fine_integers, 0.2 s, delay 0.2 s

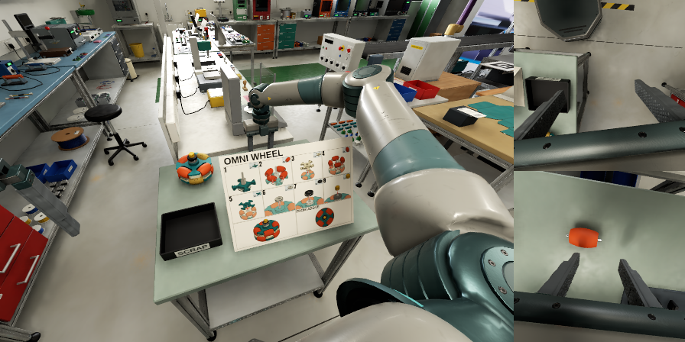R 713 -409 72, 0 0 -100, -22 -98 0, 72. L 449 203 306, 0 0 -100, 0 100 0, 128. Base. Head -31 42. Camera 129 -42 608, 63 -38 -68, -51 -86 0
71291,-40914,7181,31204,-3404,48,7195,44924,20303,30640,-5,31415,-46,12800,0,0,0,-5366,7398

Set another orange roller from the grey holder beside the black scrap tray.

62097,-47921,7265,31248,-3412,-38,7195,44920,20151,30677,-5,31410,-18,12800,-4,-2,3,-5367,7398
